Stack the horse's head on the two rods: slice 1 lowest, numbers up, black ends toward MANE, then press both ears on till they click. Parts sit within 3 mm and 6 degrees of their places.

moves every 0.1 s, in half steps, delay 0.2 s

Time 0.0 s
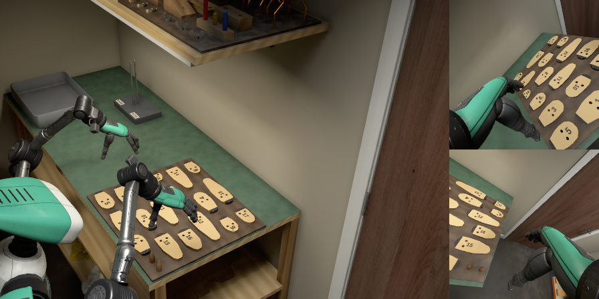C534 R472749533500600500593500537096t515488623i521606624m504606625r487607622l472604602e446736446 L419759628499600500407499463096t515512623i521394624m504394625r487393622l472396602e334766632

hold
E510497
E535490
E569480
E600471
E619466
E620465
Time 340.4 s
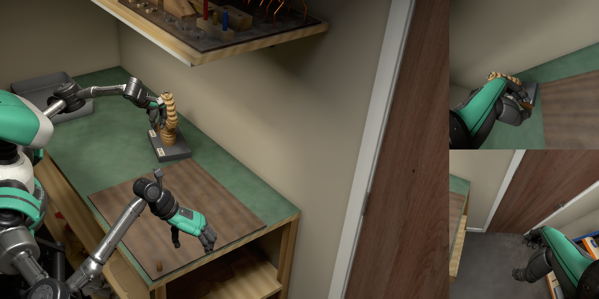C534 R489742501501600500600499504061t515509624i521585626m504585625r488586622l472588609e413739448 L449749663500600499449499414010t515468624i524443625m505443625r490457556l478458551e366731679

L497464605501476499500e497486500
L498462603501476499500e503486497
L497466602501476499500e510484495
L498468603501476499500e515480492
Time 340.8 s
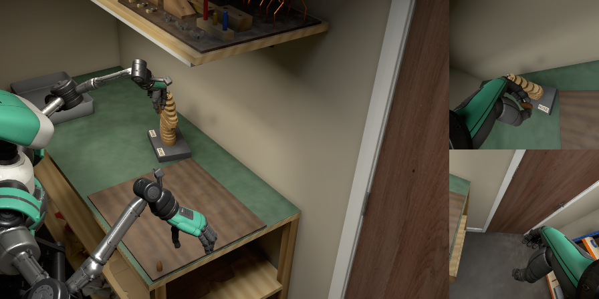C534 R489742501501600500600499504061t515509624i521585626m504585625r488586622l472588609e413739448 L448742684500600499465499406010t515468624i524443625m505443625r490457556l478458551e364729679

L498472603503476500500e518482489
L499476596503478500500t500487496e523480486
L497490578501482501500e522484488
L500498557501486499500
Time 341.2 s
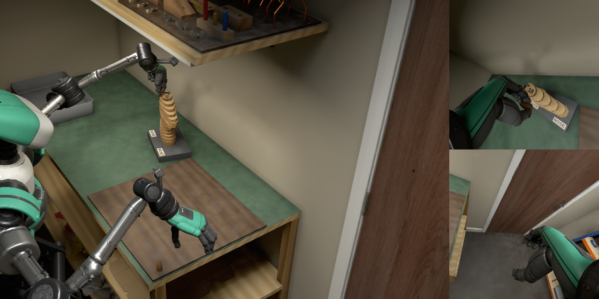C534 R489742501501600500600499504061t515509624i521585626m504585625r488586622l472588609e413739448 L448735706500600499482499402010t515468624i524443625m505443625r490457556l478458551e367725678

L502508534501490499500
L501512517501494499500
hold
hold
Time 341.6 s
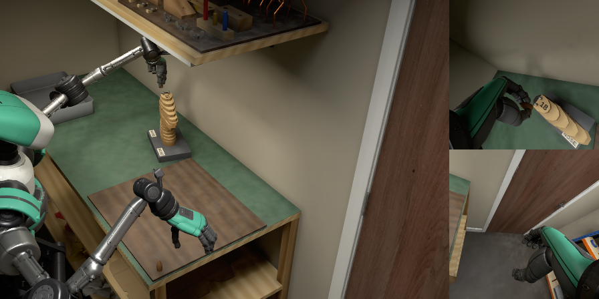C534 R489742501501600500600499504061t515509624i521585626m504585625r488586622l472588609e413739448 L447734719500600499493499400010t515468624i524444625m505443625r490457556l478458551e370723676

L500500500
hold
hold
hold
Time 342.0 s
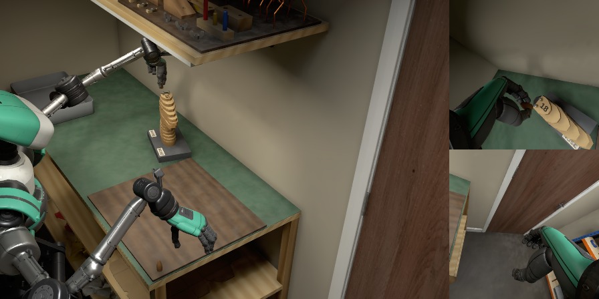C534 R489742501501600500600499504061t515509624i521585626m504585625r488586622l472588609e413739448 L447735720500600500494500400010t515468624i524444625m505443625r490457556l478458551e370723676

L501500501
L504502501
L507504501
L506506503
L507506504
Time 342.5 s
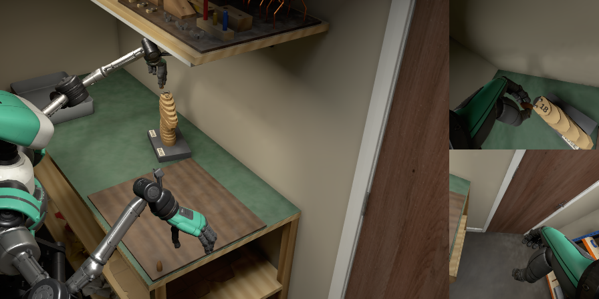C534 R489742501501600500600499504061t515509624i521585626m504585625r488586622l472588609e413739448 L447736720500600500494500400010t515468624i524444625m505443625r490457556l478458551e370723676

L507506504501498501500
L504508501
L501510501
L500510500
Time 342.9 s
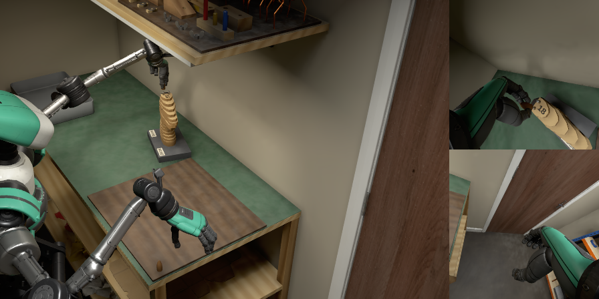C534 R489742501501600500600499504061t515509624i521585626m504585625r488586622l472588609e413739448 L449737721500600500495500400010t515468624i524444625m505443625r490457556l478458551e372723675

L500510500
L500510500
L500512500
L500512500
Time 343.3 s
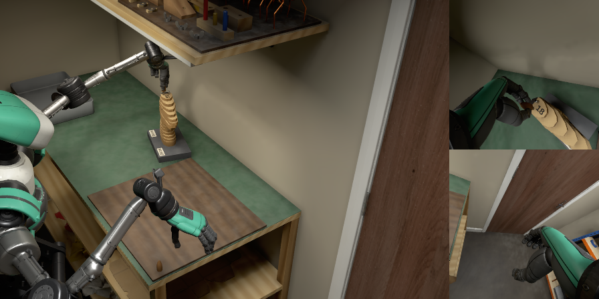C534 R489742501501600500600499504061t515509624i521585626m504585625r488586622l472588609e413739448 L449739721500600500495500400010t515468624i524444625m505443625r490457556l478458551e372724675

L499512499
L500512500
L500512500
L501510499
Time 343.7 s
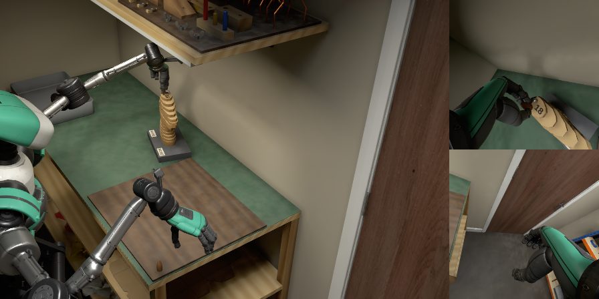C534 R489742501501600500600499504061t515509624i521585626m504585625r488586622l472588609e413739448 L449742721500600500495500400010t514467624i524444625m505443625r490457556l478458551e371726676

L500510500
L500498500m500508496
hold
hold
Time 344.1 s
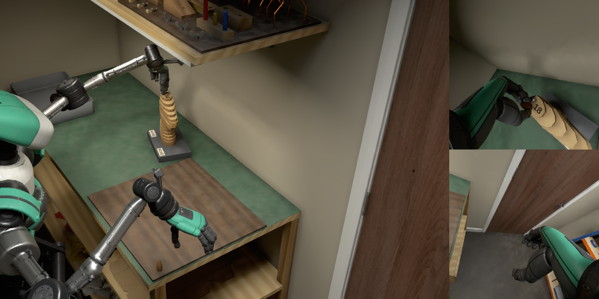C534 R489742501501600500600499504061t515509624i521585626m504585625r488586622l472588609e413739448 L449743721500600501495501400009t514467624i524444625m505442625r490457556l478458551e370727676

L500500500
hold
hold
Lt502481493i498510496m500511495
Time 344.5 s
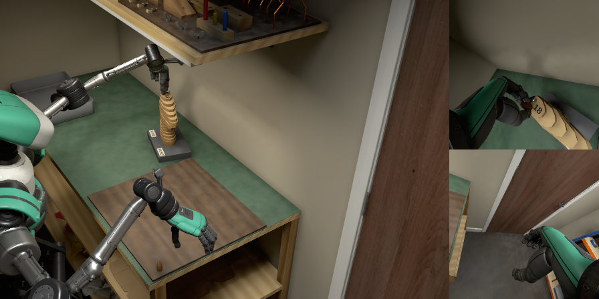C534 R489742501501600500600499504061t515509624i521585626m504585625r488586622l472588609e413739448 L449743721500600500495500400010t514468624i524444625m505443625r490457556l478458551e371726676

L500502500t503477492i498512496m500512494
L500506500t503477491m500513494
L500510500t503477491
L501516499i497511495
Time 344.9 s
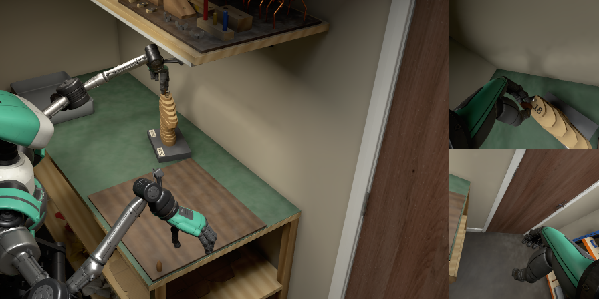C534 R489742501501600500600499504061t515509624i521585626m504585625r488586622l472588609e413739448 L449743721500600500495500400009t514467624i524444625m505443625r490457556l478458551e371726676

L501518501
L501518501
hold
hold
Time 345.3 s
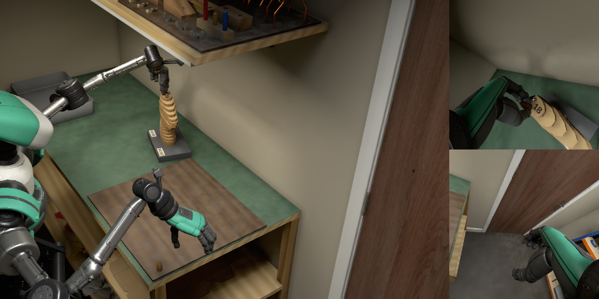C534 R488742501501600500600499505061t515509624i521585626m504585625r488586622l472588609e413739448 L449744721500600501495501400008t514466624i525445625m506442625r490457556l478458551e370727676

hold
L503504500t503483494i497509496m500510495
L503496500t502486496i497507497m500509496
L503494500t502489497i498506498m500508497
Lt502490497m500507497
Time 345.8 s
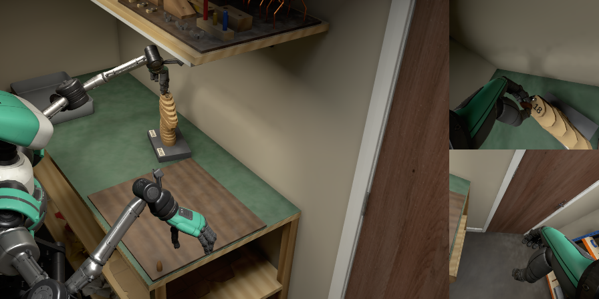C534 R488742501501600500600499504061t515509624i521585626m504585625r488586622l472588609e413739448 L449744721500600501495501400009t514467624i524444625m506442625r490457556l478458551e370727676

Lt502491497i499505498m500506497
L501496499t502492498i499504499
Lt501494499i499503499m500504498
L501494499t500498500i500501500m500501500
Lt500500499i500499500m500499500
Lt500501500i500499500m500499500
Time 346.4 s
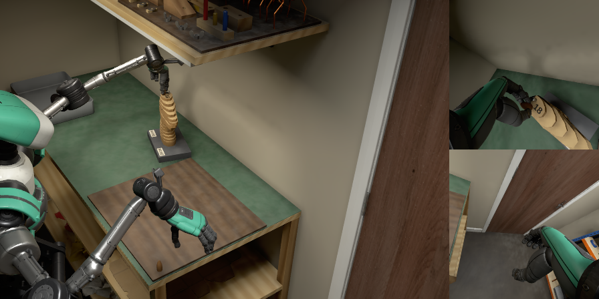C534 R489742501501600500600499504061t515509624i521585626m504585625r488586622l472588609e413739448 L449743721499600500495500400011t514468624i524444625m506442625r490457556l478458551e371727676

Lt500501500i500498500m500499500
L500498500t500502500i500497500m500499500
L500494500t500505500i500493500m500494499r500501501l500501501
L500476500t501510500i500487500m500487499r500500503
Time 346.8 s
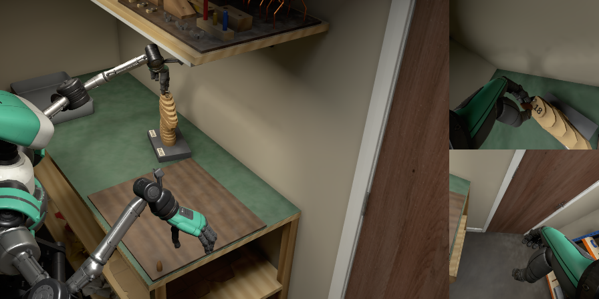C534 R489742501501600500600499504061t515509624i521585626m504585625r488586622l472588609e413739448 L449743721500600500495500400014t514470624i524442625m506439626r490457556l478458551e371726676

L500458497t501512500i500486500m500486499r500501504l501502505
L498448487500504500500t501507500i500490500m500491500r500501503l501501504
L496448472500510500500t500503500m500497500r500502506l501502504
L496454442500516500500l501501503
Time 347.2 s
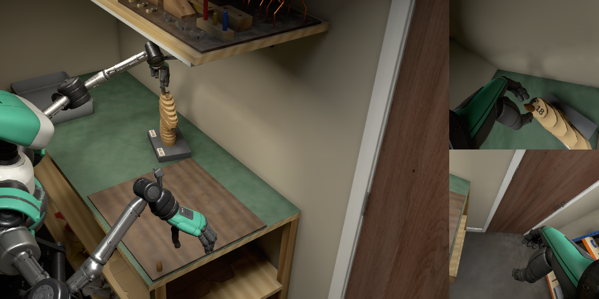C534 R489742501501600500600499504061t515509624i521585626m504585625r488586622l472588609e413739448 L450738721500600500495500400036t515479624i524430625m506427625r490457559l478460553e373724675

L493462415500520500500r500501504
L493472397500524500500l500500502e478496512
L494480390500524500500r500500502
L496490386499524501500r500500501l500500501
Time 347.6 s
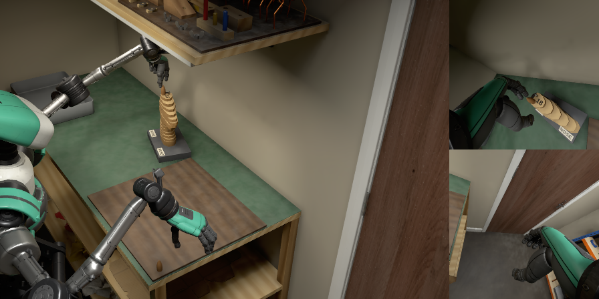C534 R489742501501600500600499504061t515509624i521585626m504585625r488586622l472588609e413739448 L449729710500600500485500401042t515482624i524425626m506424625r490459565l479461557e371722675

L497500384497524500500l500499501
L499508385497524500500e499496501
L500514387499524501500e497488500
Re500498500 L503522387499524501500e497482497
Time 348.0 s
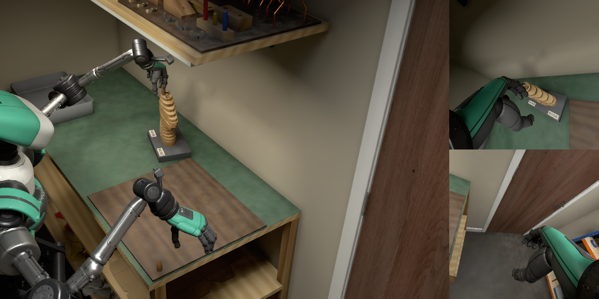C534 R489742501501600500600499504061t515509624i521585626m504585625r488586622l472588609e413740449 L448726687500600501468501405042t515482624i524425625m506424625r490460566l479461559e369723677

L504530388499526501500e497476494
L506536389497524500500e502472491
L507540391497524500500e512484489
L507542393497524500500e522496488
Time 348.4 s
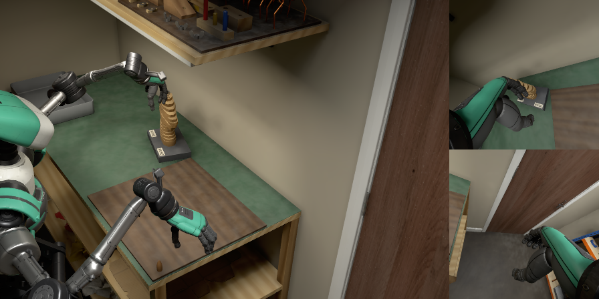C534 R489742501501600500600499504061t515509624i521585626m504585625r488586622l472588609e413739448 L449731664500600501452501412042t515482624i524425625m506424625r490460566l478461559e368719676

L508546396499524501500
L508546396500524500500
L508546396500524500500
L508546396499524499500
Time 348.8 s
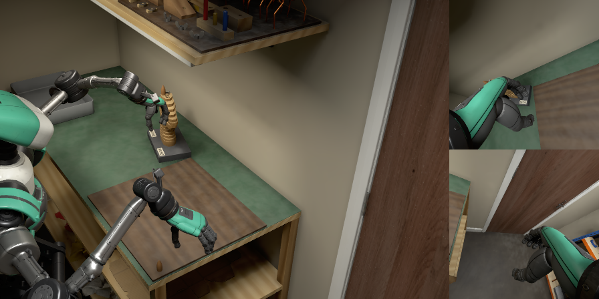C534 R489742501501600500600499504061t515509624i521585626m504585625r488586622l472588609e413739448 L451739641500600501438500422042t515482624i524425625m506424625r490460566l478461559e372718673

L508548396497524500500e542508471
L508548396499524501500e546506464
L508548399500522500500e546506461
L508548399500522500500e545508460
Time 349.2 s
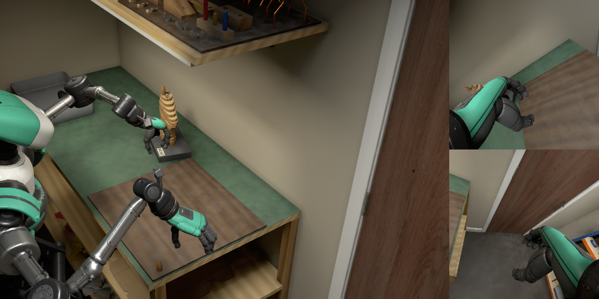C534 R489742501501600500600499504061t515509624i521585626m504585625r488586622l472588609e413739448 L453749620500600500425500434042t515482624i524425625m506424625r490460566l478461559e381720668

L508550399500522500500
L508548399499524499500
L506550398499524499500
L508548399499522499500e542514441
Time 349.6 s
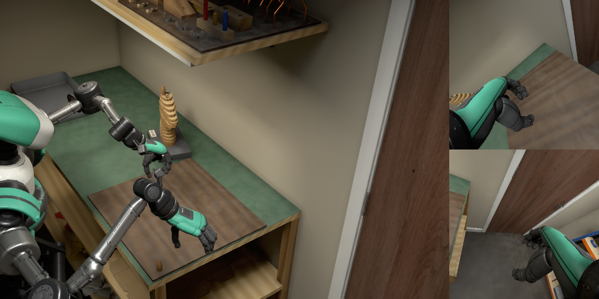C534 R489742501501600500600499504061t515509624i521585626m504585625r488586622l472588609e413739448 L455759598500600501415500447042t515482624i524425625m506424625r490460566l478461559e392721659

L508548399500522500500e539512439
L508548399500522500500e536514436
L506550398500522500500
L505552399499522499500
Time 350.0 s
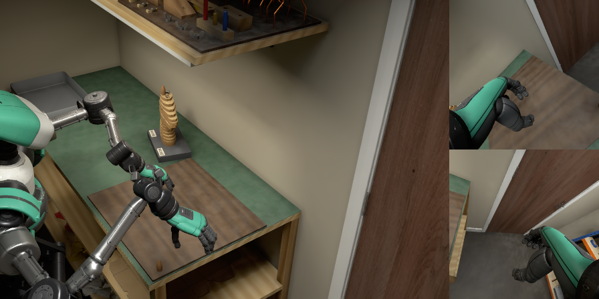C534 R489742501501600500600499504061t515509624i521585626m504585625r488586622l472588609e413739448 L457770577500600501408500461042t515482624i524425625m506424625r490460566l478461559e401725647

L506552401499522499500
L508552405499522499500
L507552412499522499500
L505546429499518499500
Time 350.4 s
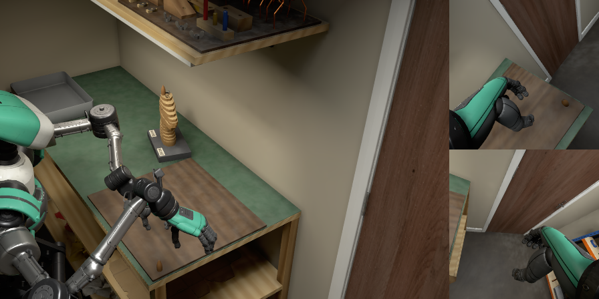C534 R489742501501600500600499504061t515509624i521585626m504585625r488586622l472588609e413739448 L458781556500600501403500477042t515482624i524425625m506424625r490460566l478461559e408730632

L503538449500512500500e505538462
L503528473500508500500e502540480
L501522487e498532493
L501510496499502499500e499516499
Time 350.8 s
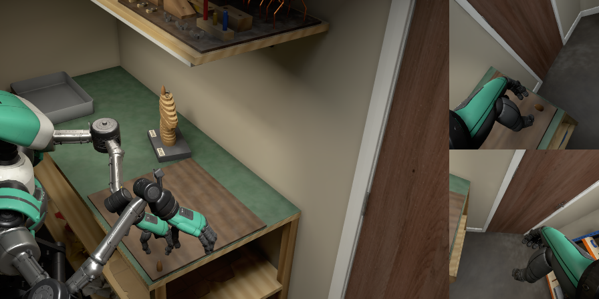C534 R489742501501600500600499504061t515509624i521585626m504585625r488586622l472588609e413739448 L460790540500600501401500489042t515482624i524425625m506424625r490460566l478461559e411737620

hold
hold
hold
hold
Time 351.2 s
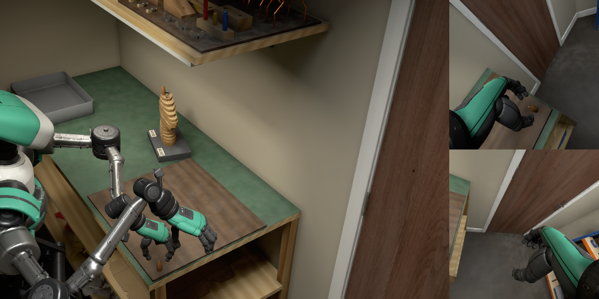C534 R489742501501600500600499504061t515509624i521585626m504585625r488586622l472588609e413739448 L460793539500600500400500492042t515482624i524425625m506424625r490460566l478461559e410741619

L500518503t500495500i500505500m500505500
L497534503e497530503
L497542503t500495500i500506500m500505500e494544503
L499538501t500496500i500506500m500505500e494536500
L501528501t500496500i500506500m500505500
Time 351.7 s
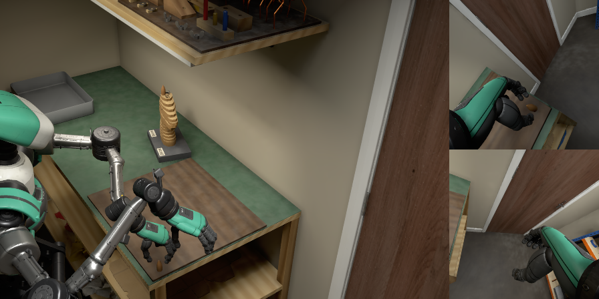C534 R489742501501600500600499504061t515509624i521585626m504585625r488586622l472588609e413739448 L460797539500600500400500492035t515479624i524429626m506428625r490460566l478461559e410744619

L500518500t500496500i499506500m500505500
L500508500t500496500i499506500m500505500
Lt500496500i500506500m500505500
Lt500496500i500506500m500505500
